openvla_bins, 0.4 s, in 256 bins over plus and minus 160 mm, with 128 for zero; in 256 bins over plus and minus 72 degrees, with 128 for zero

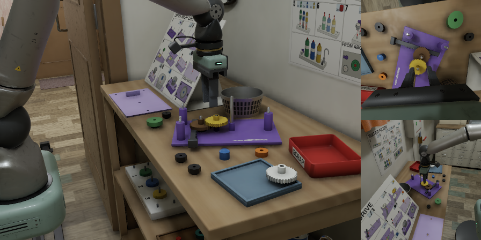R 76 -52 1023, 5 93 36, -32 -33 89, 33. Base. Camera 1214, -5 -93 -35

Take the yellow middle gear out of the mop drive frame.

138 140 128 128 128 128 75 128 128 128
